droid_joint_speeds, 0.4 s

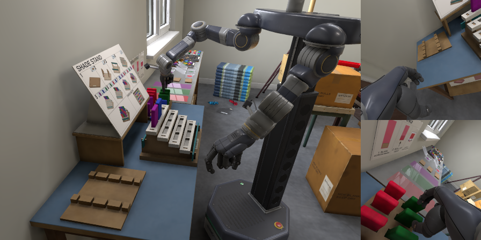R joints 63 88 -117 81 64 -94 139, 407 -511 124, -4 -8 -100, -43 -90 9, 40, tips 15 19 124, 24 74 125, 7 74 125, -9 40 66, -21 39 59. L joints -6 36 44 100 3 -101 -48, 503 328 182, 0 0 -100, -98 21 0, 58, tips 15 -10 124, 24 -84 126, 7 -83 126, -10 -40 66, -21 -39 60. Torso joints 620. Base. Camera 860 795 644, -35 -81 -47, -92 38 5

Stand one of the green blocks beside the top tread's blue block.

[-0.03, -0.09, -0.03, -0.07, -0.04, 0.03, 0.03, 0.76, 0.000, 0.027, 0.000, 0.000, -0.028, 0.000, 0.000, -0.029, 0.000, 0.000, 0.000, 0.000, 0.000, 0.000, 0.000, 0.00, 0.00, 0.00, 0.00, 0.00, 0.00, 0.00, 0.39, 0.000, 0.000, 0.000, 0.000, 0.000, 0.000, 0.000, 0.000, 0.000, 0.000, 0.000, 0.000, 0.000, 0.000, 0.000, 0.001, 0.000, 0.000, 0.000]
